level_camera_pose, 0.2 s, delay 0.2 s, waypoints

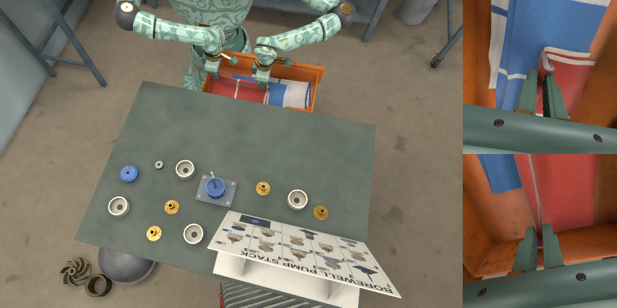R -98 1067 819, 0 100 1, -23 1 -97, 9. L 91 1066 767, 0 100 0, -23 0 -97, 9. Base. Camera 1821, -3 92 40, 100 3 0
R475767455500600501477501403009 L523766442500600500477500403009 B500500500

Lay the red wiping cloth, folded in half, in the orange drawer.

R477771460501600501477501403005 L524770447499600499477499403005 B500499500
